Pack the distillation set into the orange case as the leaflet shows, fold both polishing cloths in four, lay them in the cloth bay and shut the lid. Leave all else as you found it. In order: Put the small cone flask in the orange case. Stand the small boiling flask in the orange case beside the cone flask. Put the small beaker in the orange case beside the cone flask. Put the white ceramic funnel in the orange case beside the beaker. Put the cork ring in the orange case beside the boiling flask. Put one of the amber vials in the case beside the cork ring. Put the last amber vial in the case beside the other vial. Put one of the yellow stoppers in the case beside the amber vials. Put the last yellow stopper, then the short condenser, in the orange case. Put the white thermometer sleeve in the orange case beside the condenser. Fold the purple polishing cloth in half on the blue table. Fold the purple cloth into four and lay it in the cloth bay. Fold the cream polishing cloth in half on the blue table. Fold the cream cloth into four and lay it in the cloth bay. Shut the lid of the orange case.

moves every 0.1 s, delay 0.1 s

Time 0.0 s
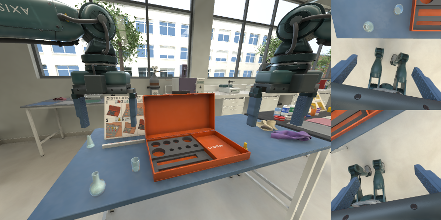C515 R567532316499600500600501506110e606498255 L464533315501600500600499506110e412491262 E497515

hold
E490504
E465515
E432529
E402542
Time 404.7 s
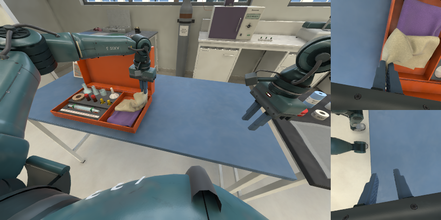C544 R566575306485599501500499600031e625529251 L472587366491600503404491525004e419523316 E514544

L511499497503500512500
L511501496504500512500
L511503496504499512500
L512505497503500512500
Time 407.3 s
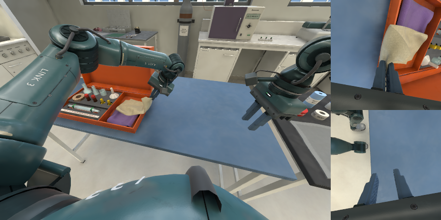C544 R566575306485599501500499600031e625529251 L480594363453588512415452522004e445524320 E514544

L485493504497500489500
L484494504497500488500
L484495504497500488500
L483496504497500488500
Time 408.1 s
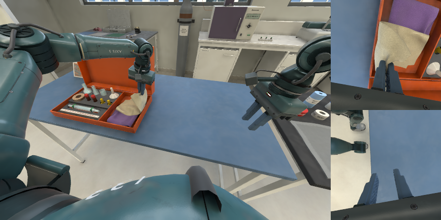C544 R566574306485599501500499600031e625529251 L467590367483598505405482525004e420523316 E514544

L482503504498500492500
L483504504498500492500
L483505505498500492500
L483507505498500494500
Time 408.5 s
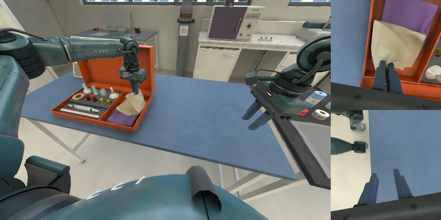C544 R566574306485599501500499600031e625529251 L459591369496600501403496525004e412525313 E514544

L483509504498500495500
L484511504499500496500
L485512504499500497500
L485513504499500498500
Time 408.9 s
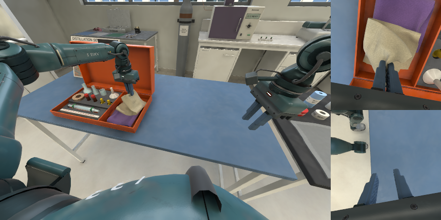C544 R566574306485599501500499600031e625529251 L452594371503600499403503525004e406529311 E514544

L485514504500500498500
L487515504
L488516503
L489516503
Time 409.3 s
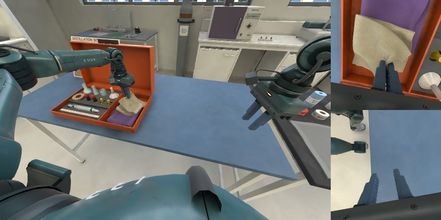C544 R566574306485599501500499600031e625529252 L446601372506600499403506525004e404532310 E514544

L490517503
L494515502
L497511501
L499505500
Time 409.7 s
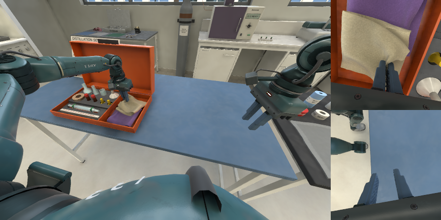C544 R566574306485599501500499600031e625529251 L443607373506600499403506525004e403535310 E514544

hold
hold
hold
L500501501499500500500
L500503501499500499496
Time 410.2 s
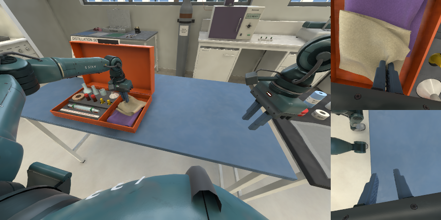C544 R566574306485599501500499600031e625529251 L442608373505600499403506525004e403536310 E514544

L500505501
L500505501500500500506
L499503501
L499501501500500500508
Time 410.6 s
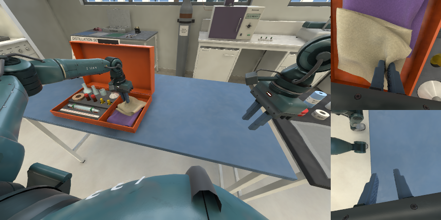C544 R566574306485599501500499600031e625529251 L442610374506600498403506525009e404537310 E514544

L498500501
L498500501500500500505
L498500500
L498500500500500500504
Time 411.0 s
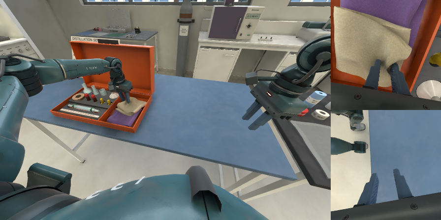C544 R566574306485599501500499600031e625529251 L441610374506600498403506525021e404537311 E514544

L498500500
L498499501500500500503
hold
hold
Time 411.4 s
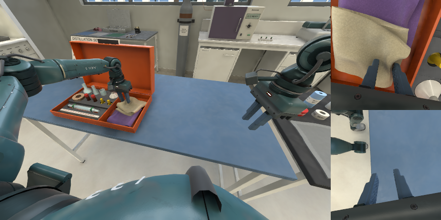C544 R566574306485599501500499600031e625529251 L441610374506600498403506525028e403537310 E514544

L500500500
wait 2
L499497500
L499493500
L500489500
L500487500
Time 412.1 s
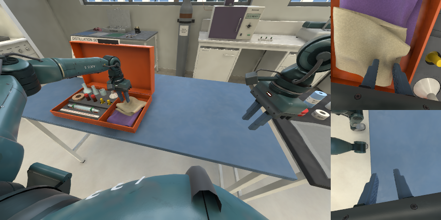C544 R566574306485599501500499600031e625529251 L440608374506600498403506525028e403536310 E514544

L499486499
L499486499
L499486500e499491498
L499485499
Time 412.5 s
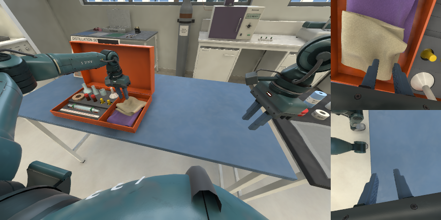C544 R566574306485599501500499600031e625529252 L440602374506600498403506525028e402534309 E514544

L499479498
L499473497
L499470496
L499469496
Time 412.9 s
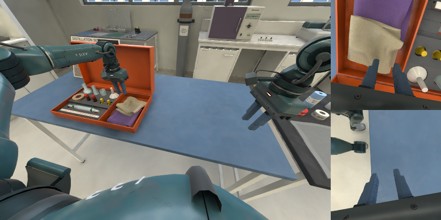C544 R566574306485599501500499600031e625529251 L440592373506600498403506525028e401530308 E514544

L499470496
L499471496
L499477497
L499484498
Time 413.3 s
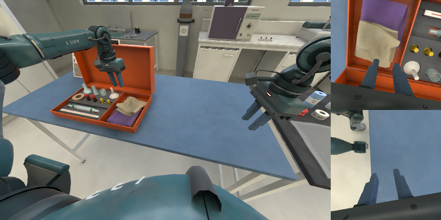C544 R566574306485599501500499600031e625529251 L439580371506600498403506525028e400526306 E514544

L499492499
hold
hold
hold
L502502500500504500507
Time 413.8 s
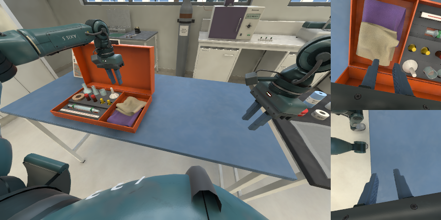C544 R566574306485599501500499600031e625529251 L439577371506600498403506525028e400524306 E514544

L503504499500508500517
L505506499500511500500
L505507499500514500516
L506508499500515500500
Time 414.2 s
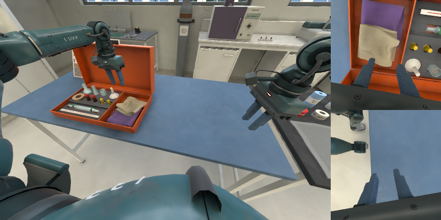C544 R566574306485599501500499600031e625529251 L440578371506600498406506534045e400525306 E514544

L506508498500516500511
L506508498500516500500
L506508498500515500511e503500502
L506508499500515500500e503500502
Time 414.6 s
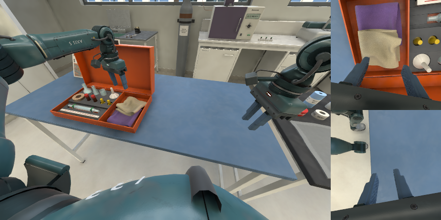C544 R566574306485599501500499600031e625529251 L443582370505600497417506555065e401527307 E514544

L505508499500515500511e503500502
L505508499500515500500e502504502
L505507499500515500511e502504502
L505507498500516500500e502503502
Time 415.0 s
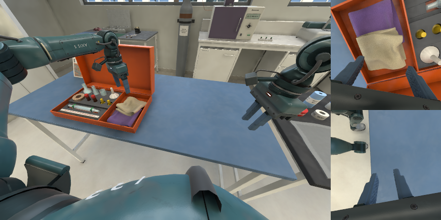C544 R566574306485599501500499600031e625529251 L445585370504600496431506572085e402527308 E514544

L505508498500516500511e503503503
L504508499499515500500e503503502
L504507499500514500506
L505509499500512500500
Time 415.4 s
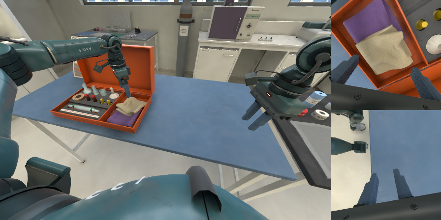C544 R566575306485599501500499600031e625529251 L447588369503600495449506586104e404529309 E514544

L506512499500510500500
L505516499
L505519499
L504521499
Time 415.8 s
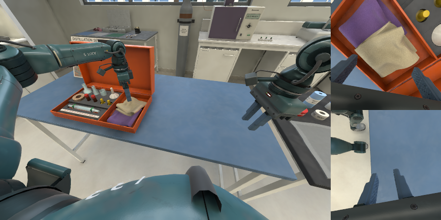C544 R566575306485599501500499600031e625529251 L449594369502600494462506592110e405530310 E514544

L503521499
L502518499
L501515500
L500514500
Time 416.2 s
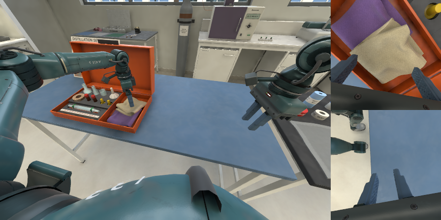C544 R566575306485599501500499600031e625529251 L451602368502600494462506592110e405534311 E514544

L500514500
L500514500
L500514500
L500511500
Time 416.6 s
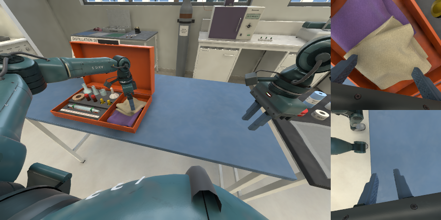C544 R566575306485599501500499600031e625529251 L451608368502600494462506592110e406536312 E514544

L500508500
hold
hold
hold
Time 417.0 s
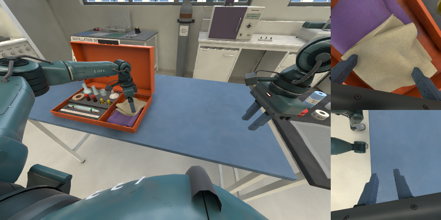C544 R566575306485599501500499600031e625529251 L451612368502600494462506592110e406538312 E514544

L500495500
L500490500
L500484500500501499500
L499481500
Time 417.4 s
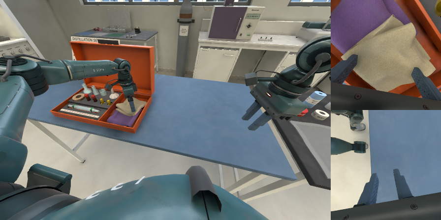C544 R566575306485599501500499600031e625529251 L451610368502600494462506592110e406537312 E514544

L499479500
L498478501500500500492e499488498
L496476502502502501500
L494472503503505501484
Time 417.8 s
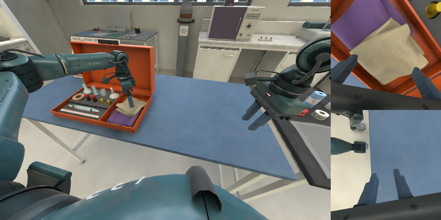C544 R566575306485599501500499600031e625529251 L450601368503600494463506593105e405533311 E514544

L491469503504507501500
L490468504505508501484
L490467504505509501500
L489467504505509501485
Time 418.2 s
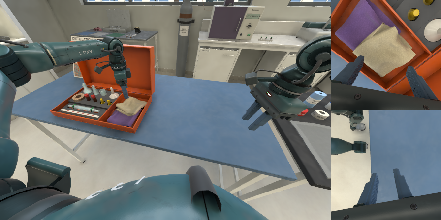C544 R566574306485599501500499600031e625529251 L447588370501600501471500596081e402528308 E514544

L489467504505508502500
L490468504504508502492
L492474504503506501500
L494483503502504501500
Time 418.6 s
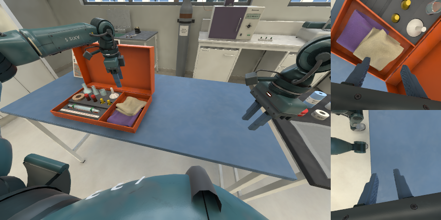C544 R566574306485599501500499600031e625529252 L442574371499600508484492598060e400524306 E514544

L497491501
L499497500501501500500
hold
hold
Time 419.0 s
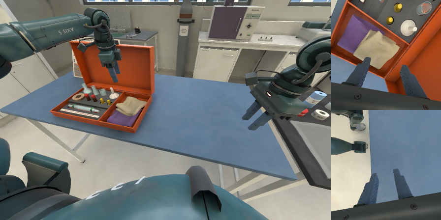C544 R566574306485599501500499600031e625529251 L441569372499600510487490599060e399523305 E514544

L499493502502502501500
L497485505504505503497
L494476507507508505500e500488496
L493472508508509506497
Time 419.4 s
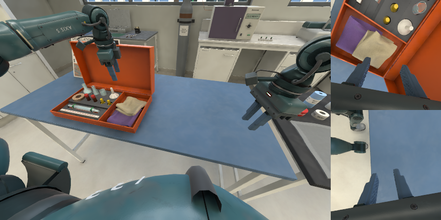C544 R566574306485599501500499600031e625529251 L440566373498599513491487599058e399522304 E514544

L493469509509510506500
L493469509509510506500
L492469510510510506500
L492470511510510506497
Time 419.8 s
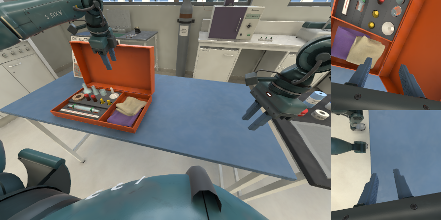C544 R566575306485599501500499600031e625529251 L437554377492596527507474596055e398517302 E514544

L493471515509509505500
L493474519509507504500
L493478522508503503500
L492480525507501501500
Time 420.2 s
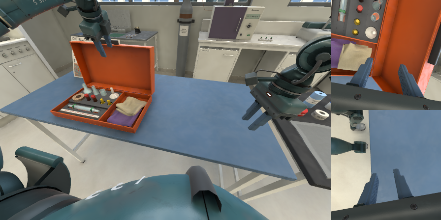C544 R566575306485599501500499600031e625529252 L434541383489591541522462590052e399514301 E514544

L493482528507500500500
L493485530507499500497
L494485530506499500500
L494486528506499500500
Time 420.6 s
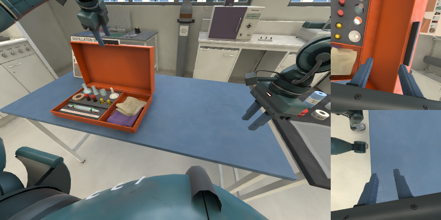C544 R566574306485599501500499600031e625529252 L431534394489586550522454586052e404512304 E514544

L495488523506499500500
L496492516
L498496508502500500500
hold
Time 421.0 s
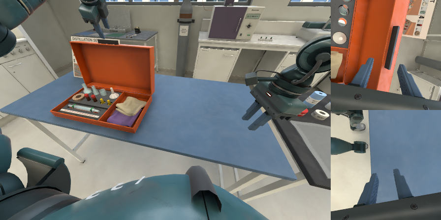C544 R566574306485599501500499600031e625529251 L428529404488583555521448583049e411511308 E514544

hold
L499503502
L499507505
L499511508
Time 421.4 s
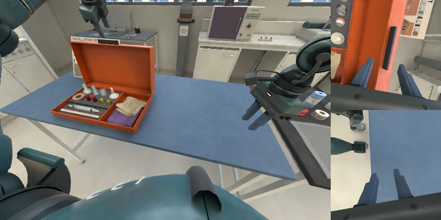C544 R566574306485599501500499600031e625529252 L428529405488582556521447582049e411511308 E514544

L498513510
L498515510
L498515510501500500497
L499515510
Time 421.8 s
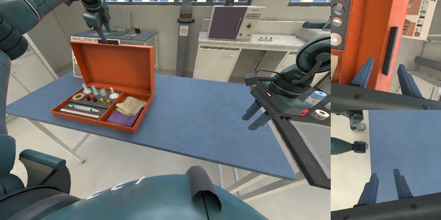C544 R566574306485599501500499600031e625529251 L427534409488582556521447582049e413513310 E514544

L498515510
L498515510
L498514510
L499511508
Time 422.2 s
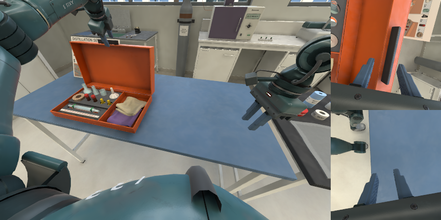C544 R566575306485599501500499600031e625529251 L426541413488582556521447582046e415516312 E514544

L499507505
L500503502
hold
hold
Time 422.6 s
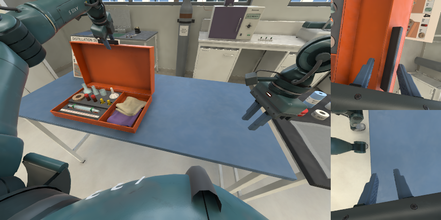C544 R566574306485599501500499600031e625529251 L426544415488582557521446582046e416518313 E514544

L499500496498500500496
L497500492497500500492
L495499487496501500500
L494498483494501500496
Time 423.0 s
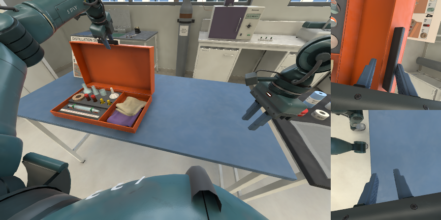C544 R566575306485599501500499600031e625529251 L425544413488583555521448583039e416518313 E514544

L493497481493501499500
L493498482494501499497
L493499482494501499500
L493499481494501500500e489494492
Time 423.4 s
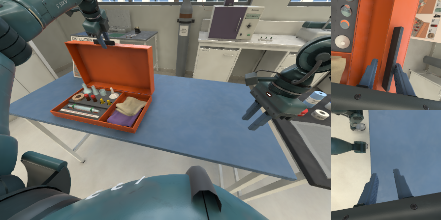C544 R566575306485599501500499600031e625529251 L424542406490587548522455586033e411516310 E514544

L493499481494501500500
L493499481495500499496
L494500482495500499500
L494500482496501499496
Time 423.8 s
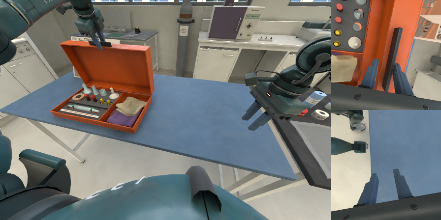C544 R566575306485599501500499600031e625529251 L421542399492591542523461589029e407515307 E514544

L494501482496501499500
L494501482497501499500
L496501486497501499500
L497500490
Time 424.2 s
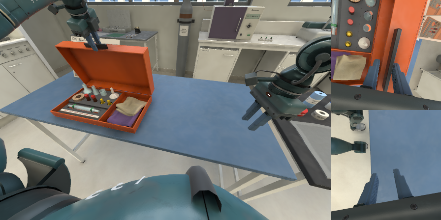C544 R566575306485599501500499600031e625529251 L419542391494593537524465591025e401515303 E514544

L499500495499500499500
hold
hold
L499501497501500500497
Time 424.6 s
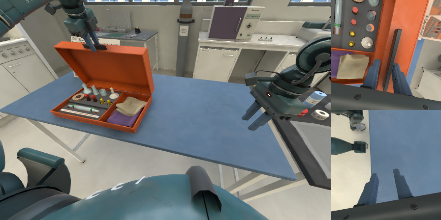C544 R566575306485599501500499600031e625529251 L419542390495593536524466591025e399516302 E514544

L498502493502500499494
L497503489502500498500
L497503487502500498497
L497504486503501499500
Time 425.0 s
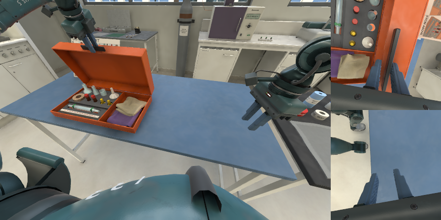C544 R566575306485599501500499600031e625529251 L418543386496592539523463590017e395517300 E514544

L497505486504501498500
L496506484504500498500
L495507481505500497500
L495509480505501497500
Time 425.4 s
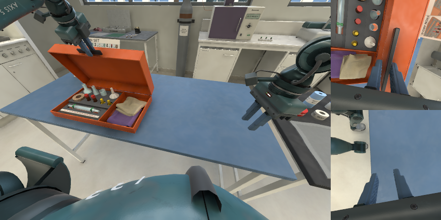C544 R566575306485599501500499600031e625529251 L417545380499590544522457587017e387521293 E514544

L495510480506501497500
L495511481506501497500
L496511481506501497500
L496512481506501497500
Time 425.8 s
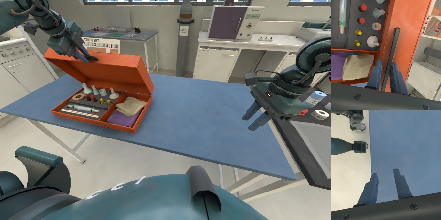C544 R566575306485599501500499600031e625529251 L415549371504585553521448583017e378528283 E514544

L496512482506500497500
L495513483506500497500
L495514483507501497500
L496515483507501497500
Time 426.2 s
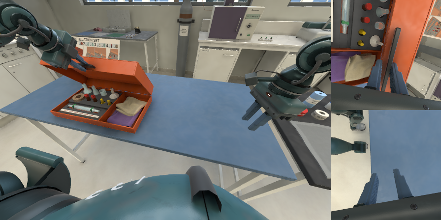C544 R566575306485599501500499600031e625529251 L413554363507579561519439577017e372536272 E514544

L496514483506501498500
L496515484506501498500
L496516485506501497500e495522471
L497517485506501497500
